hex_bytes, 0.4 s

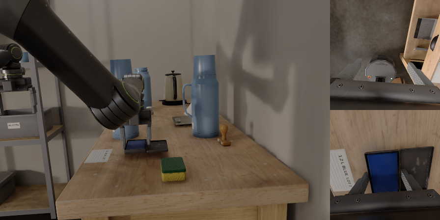R -112 279 870, -1 100 0, 100 1 5, 75. L -554 156 954, 0 100 0, 100 0 5, 110. Camera 315, -1 18 98, 100 5 0

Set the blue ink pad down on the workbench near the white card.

80F7F58D77F38078022DF7FD8057FE800800800000
